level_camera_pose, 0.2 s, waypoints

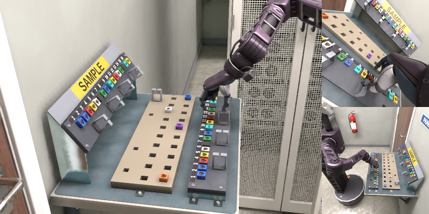R 132 517 948, 0 100 0, -98 0 19, 29, tips 13 11 104, 13 67 105, 5 37 62, -9 34 54, -18 32 49. Base. Camera 597, -2 47 88, 100 5 0
R533629487500600500402500519029t500500500i500500500m500500500r500500500l500500500 B500500500

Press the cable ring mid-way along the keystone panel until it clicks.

R533632487500600501402500520028t499500500m500500501r500500502l500500501
